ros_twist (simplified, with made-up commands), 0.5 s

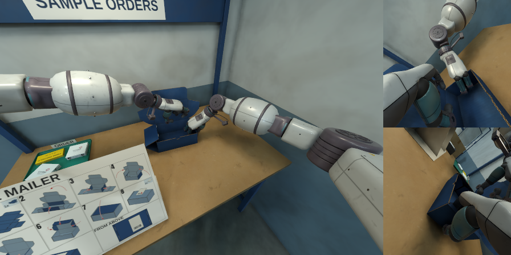R 816 20 29, 31 13 -94, -35 94 1, 3, tips 22 50 151, 31 73 153, 7 74 153. L 812 116 132, 31 -5 -95, -45 87 -19, 29, tips 24 -24 134, 24 -92 136, 8 -55 93. Base. Head 3 40. Camera 225 4 567, 77 4 -64, 5 -100 0

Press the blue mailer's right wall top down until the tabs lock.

right_twist: {linear: {x: 0.000, y: 0.000, z: 0.000}, angular: {x: 0.00, y: 0.00, z: 0.00}}
right_gripper: {position: 0.000}
right_thumb: {thumb_x: 0.000, thumb_y: 0.000, thumb_z: 0.000}
right_index: {index_x: 0.000, index_y: 0.000, index_z: 0.000}
right_middle: {middle_x: 0.000, middle_y: 0.000, middle_z: 0.000}
left_twist: {linear: {x: 0.045, y: -0.043, z: -0.022}, angular: {x: -0.07, y: -0.04, z: -0.02}}
left_gripper: {position: 0.027}
left_thumb: {thumb_x: 0.000, thumb_y: 0.003, thumb_z: -0.001}
left_index: {index_x: 0.001, index_y: 0.000, index_z: -0.005}
left_middle: {middle_x: 0.000, middle_y: 0.000, middle_z: 0.000}
cmd_vel: {linear: {x: 0.000, y: 0.000}, angular: {z: 0.000}}
head: {pan: 0.00, tilt: 0.00}
